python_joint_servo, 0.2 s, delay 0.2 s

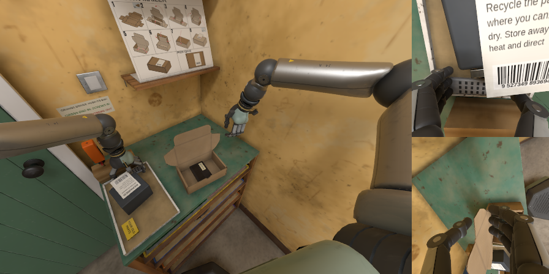R joints 124 51 -123 99 -61 16 -49, 618 -280 1049, 28 20 -94, -94 -12 -31, 30, tips 0 -25 145, 23 23 147, 0 23 147, -23 22 147. L joints 104 26 -127 78 -63 17 77, 617 229 882, 0 2 -100, -41 91 2, 102, tips 0 59 145, 23 -57 147, 0 -61 146, -23 -61 146. Torso joints 731. Base. Head -16 41. Camera 137 -24 1465, 72 -21 -66, -28 -96 0
right.servo_j([2.165, 0.883, -2.140, 1.724, -1.061, 0.274, -0.848])
right.gripper.move(0.030)
right.move_thumb(0.000, -0.025, 0.145)
right.move_index(0.023, 0.023, 0.147)
right.move_middle(0.000, 0.023, 0.147)
right.move_ring(-0.023, 0.022, 0.147)
left.servo_j([1.816, 0.450, -2.215, 1.368, -1.099, 0.305, 1.348])
left.gripper.move(0.102)
left.move_thumb(0.000, 0.059, 0.145)
left.move_index(0.023, -0.057, 0.147)
left.move_middle(0.000, -0.061, 0.146)
left.move_ring(-0.023, -0.061, 0.146)
torso.move(0.731)
base.move(0.000, 0.000, 0.000)
head.move(-0.279, 0.714)

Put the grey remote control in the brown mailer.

right.servo_j([2.165, 0.882, -2.140, 1.723, -1.061, 0.274, -0.848])
right.move_index(0.023, 0.024, 0.147)
left.servo_j([1.818, 0.464, -2.220, 1.378, -1.103, 0.301, 1.342])
left.gripper.move(0.099)
left.move_thumb(0.000, 0.060, 0.145)
left.move_index(0.023, -0.058, 0.147)
left.move_middle(0.000, -0.056, 0.147)
left.move_ring(-0.023, -0.057, 0.147)
